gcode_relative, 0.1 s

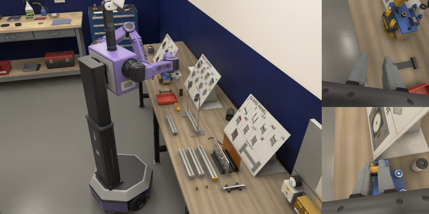R 615 158 135, 32 61 -73, 89 -46 0, 15. L 400 76 142, 54 43 -73, 62 -78 0, 30. Base. Camera -774 -1511 1138, 53 65 -54, 77 -63 -2

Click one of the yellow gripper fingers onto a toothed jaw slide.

T1 G91 G1 X0.0 Y0.1 Z-2.2 A0.0 B0.0 C0.0 S0.0
